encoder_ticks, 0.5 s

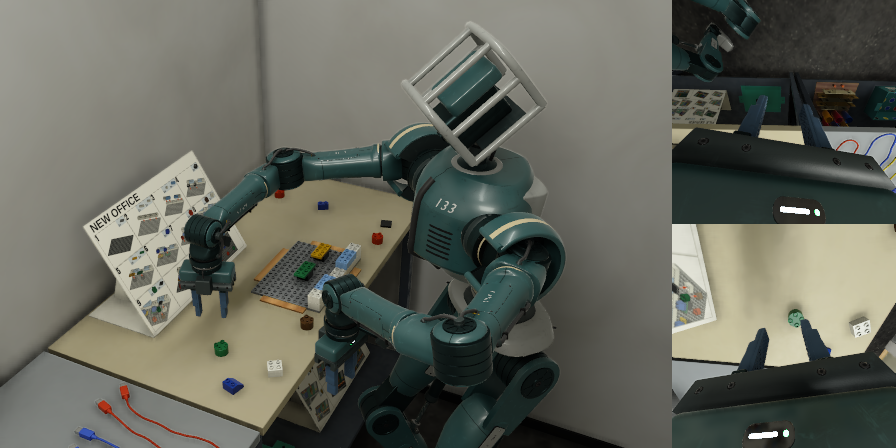R joints 84 22 -87 67 -96 89 -22, 568 -134 102, 0 -1 -100, -92 39 0, 46. L joints 101 46 -111 123 -90 75 22, 366 161 107, 0 0 -100, 81 58 0, 46. Torso joints 377. Base. Camera 707 1143 1103, -27 -81 -52, -95 31 1
3002,2303,1055,2815,959,3058,1797,46,3201,2570,791,3453,1020,2906,2297,46,377,0,0,2048

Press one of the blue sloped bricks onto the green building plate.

2990,2195,1056,2763,944,3049,2084,46,3201,2570,791,3453,1020,2906,2297,46,377,0,0,2048
